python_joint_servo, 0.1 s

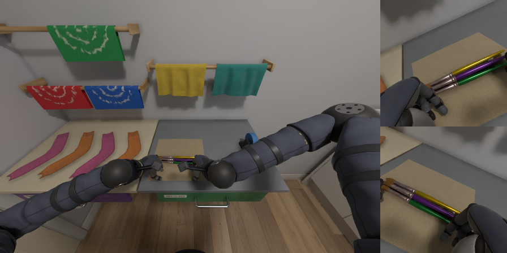R joints 100 27 -120 131 -145 67 -51, 428 -14 822, 2 29 -96, 100 -1 1, 12, tips 15 27 124, 15 66 125, 7 44 74, -10 40 66, -21 39 59. L joints 36 51 -51 137 32 -79 75, 429 126 822, 1 -29 -96, -100 0 -1, 12, tips 15 -27 124, 15 -66 125, 6 -43 74, -10 -40 66, -21 -39 59. Torso joints 593. Base. Head 0 39. Camera 136 0 1316, 78 0 -63, 0 -100 0
right.servo_j([1.747, 0.477, -2.096, 2.290, -2.536, 1.172, -0.895])
right.gripper.move(0.012)
right.move_thumb(0.015, 0.027, 0.124)
right.move_index(0.015, 0.066, 0.125)
right.move_middle(0.007, 0.044, 0.074)
right.move_ring(-0.010, 0.040, 0.066)
right.move_little(-0.021, 0.039, 0.059)
left.servo_j([0.625, 0.898, -0.896, 2.398, 0.566, -1.386, 1.303])
left.gripper.move(0.012)
left.move_thumb(0.015, -0.027, 0.124)
left.move_index(0.015, -0.066, 0.125)
left.move_middle(0.006, -0.043, 0.074)
left.move_ring(-0.010, -0.040, 0.066)
left.move_little(-0.021, -0.039, 0.059)
torso.move(0.593)
base.move(0.000, 0.000, 0.000)
head.move(-0.001, 0.681)

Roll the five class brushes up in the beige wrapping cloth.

right.servo_j([1.725, 0.470, -2.107, 2.292, -2.582, 1.191, -0.877])
right.gripper.move(0.013)
right.move_thumb(0.015, 0.028, 0.124)
right.move_middle(0.007, 0.043, 0.074)
left.servo_j([0.601, 0.905, -0.900, 2.394, 0.539, -1.354, 1.306])
left.gripper.move(0.013)
left.move_index(0.015, -0.067, 0.125)
left.move_ring(-0.010, -0.040, 0.065)
left.move_little(-0.021, -0.039, 0.060)
